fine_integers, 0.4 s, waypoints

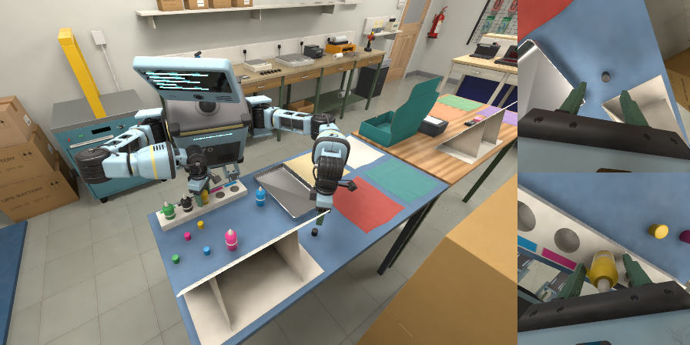R 367 -88 55, -1 0 -100, 86 -51 0, 66. L 629 298 108, 0 0 -100, 87 -49 0, 60. Base. Camera 1089 -61 740, -75 22 -63, 29 96 -1
36677,-8750,5453,27254,15615,-126,6608,62913,29830,10799,27067,15924,60,6034,0,0,0

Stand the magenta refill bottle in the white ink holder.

36913,-8685,11261,27263,15634,-152,6608,62901,29850,10813,27069,15924,58,6034,-14,22,0
